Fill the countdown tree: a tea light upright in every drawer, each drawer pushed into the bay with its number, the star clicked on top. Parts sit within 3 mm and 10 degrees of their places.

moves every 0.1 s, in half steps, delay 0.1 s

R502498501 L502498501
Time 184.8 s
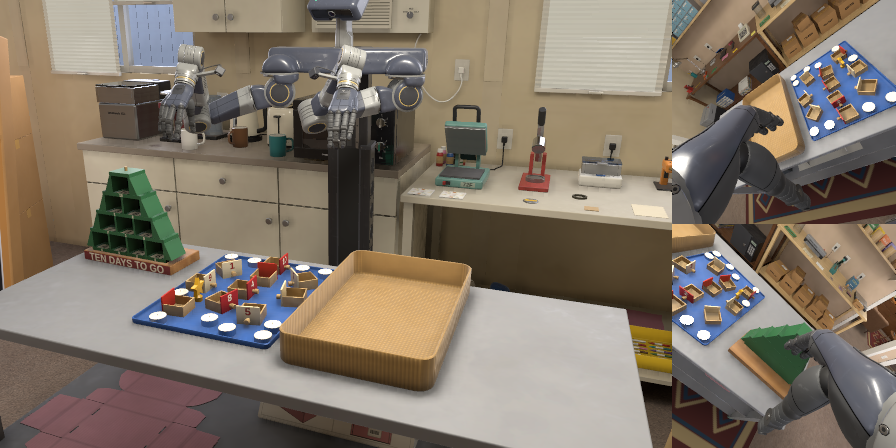C519 R385575678500600500478500402096t515488623i521606624m504606625r487607622l472604602e377575760 L496575650500600500522500598096t515512623i521394624m504394625r487393622l472396602e478570729

B502501503
B509504509
B518507518
B527511527
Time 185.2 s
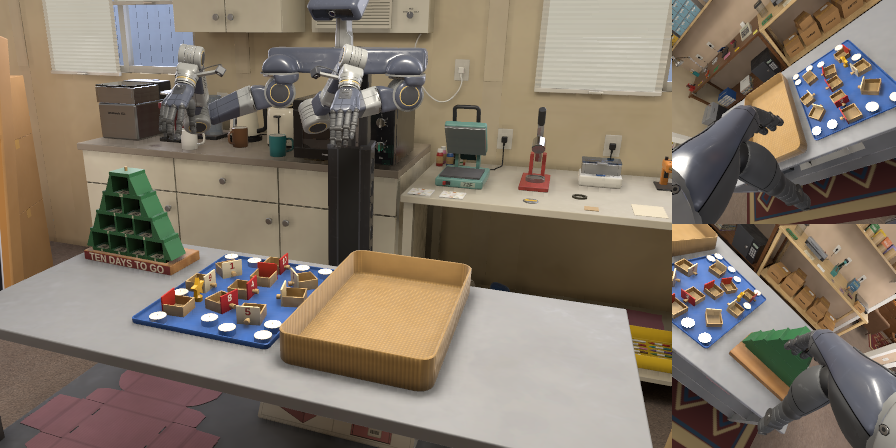C519 R387575674500600500480500402096t515488623i521606624m504606625r487607622l472604602e377575756 L498574648501600500520500598096t515512623i521394624m504394625r487393622l472396602e479570727

B535515536
B541518542
B546520548
R503498503 L503500503 B550522553
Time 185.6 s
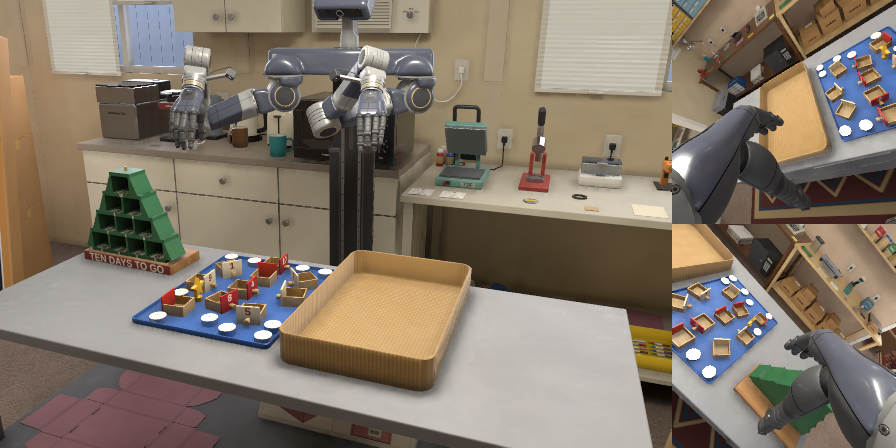C519 R403575642500600500491500400096t515488623i521606624m504606625r487607622l472604602e382575727 L517575630500600500509500600096t515512623i521394624m504394625r487393622l472396602e487570708

B553524556
B554524556
B554524556
B553523555
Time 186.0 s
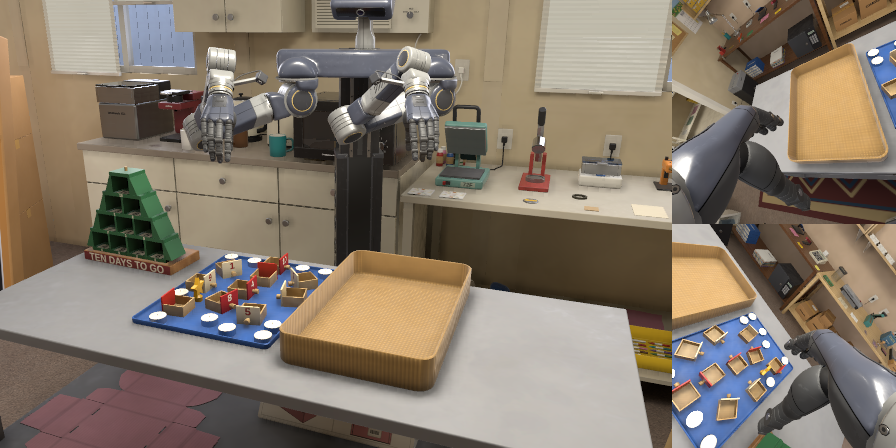C519 R432575601500600500509500400096t515488623i521606624m504606625r487607622l472604602e397575682 L546575609500600500491500600096t515512623i521394624m504394625r487393622l472396602e503570682

B550522553
B545521548
B540518542
B534514534
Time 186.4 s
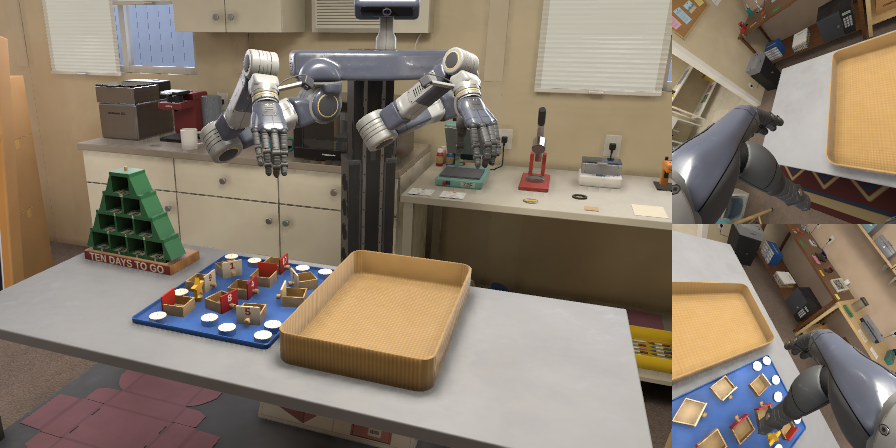C519 R469575566500600500526500403096t515488623i521606624m504606625r487607622l472604602e423575634 L580575594500600500474500597096t515512623i521394624m504394625r487393622l472396602e527570655

B527510527
B519507519
B510504510
hold
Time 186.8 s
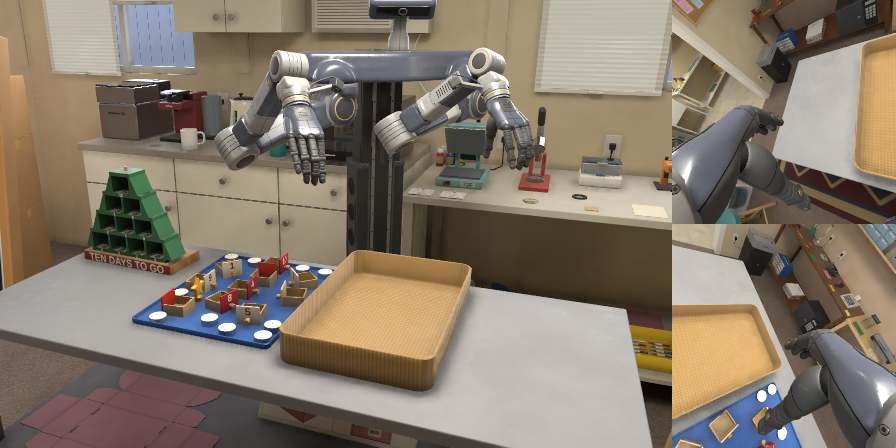C519 R483575555500600500532500405096t515488623i521606624m504606625r487607622l472604602e433575620 L592575589500600500468500595096t515512623i521394624m504394625r487393622l472396602e536570647

hold
hold
hold
hold
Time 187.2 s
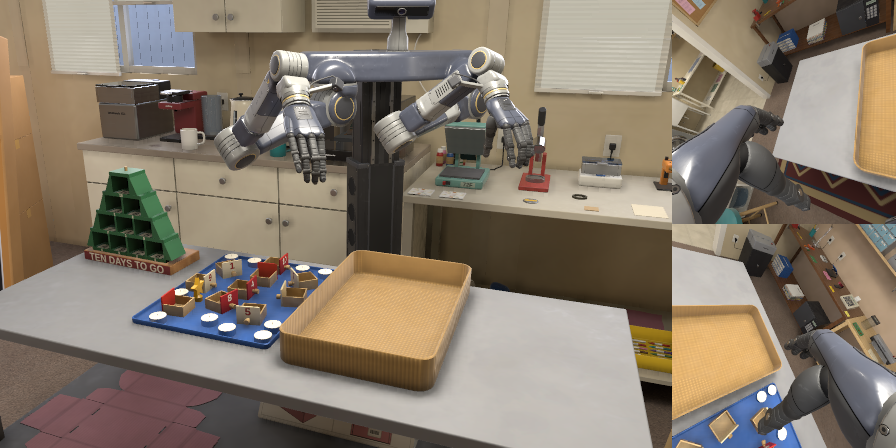C519 R482574556500600500532500405096t515488623i521606624m504606625r487607622l472604602e433575620 L591574590501600500468500595096t515512623i521394624m504394625r487393622l472396602e536570647

hold
hold
hold
hold
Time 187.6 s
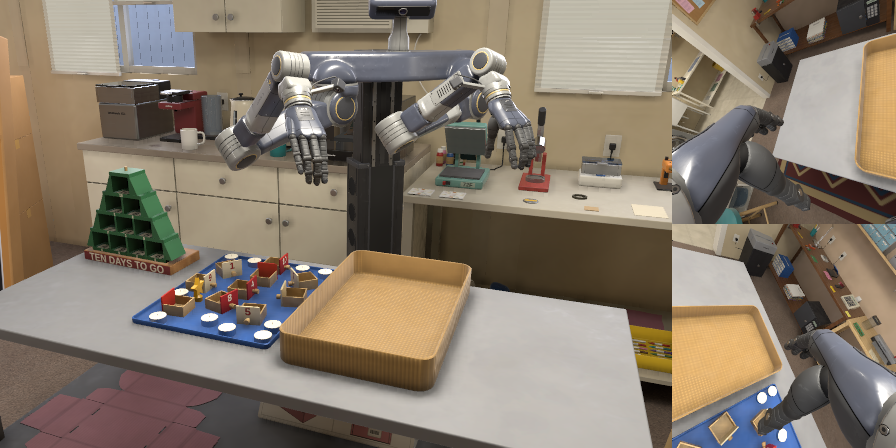C519 R483575555500600500532500405096t515488623i521606624m504606625r487607622l472604602e433575620 L592575589500600500468500595096t515512623i521394624m504394625r487393622l472396602e536570647

hold
L531504515
L560502534
L578502546e523478467
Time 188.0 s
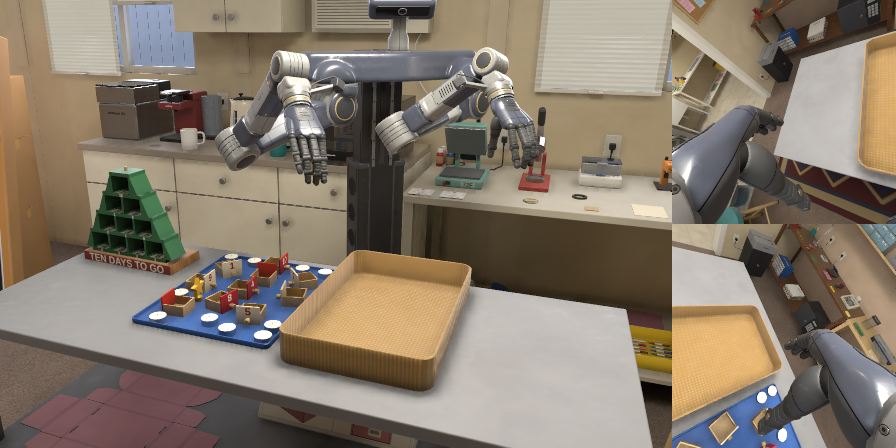C519 R482575555500600500532500405096t515488623i521606624m504606625r487607622l472604602e433575620 L596575592500600500468500595096t515512623i521394624m504394625r487393622l472396602e537570646

L586502552e517448469
L588502554e522436465
L586502554e535434460
L588504554e548440454
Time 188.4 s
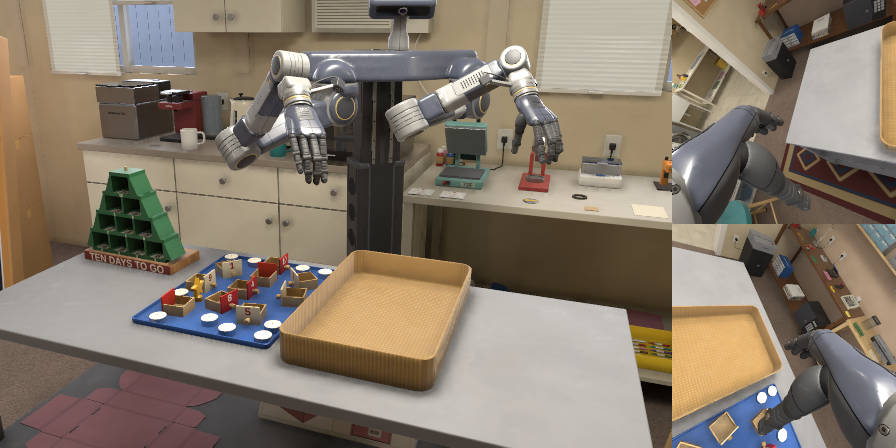C519 R483575555500600500532500405096t515488623i521606624m504606625r487607622l472604602e433575620 L614575604500600500468500595096t515512623i521394624m504394625r487393622l472396602e542560638

L588502554e561432455
L588502554e570426459
L588502554e585438459
L588502554e600452462
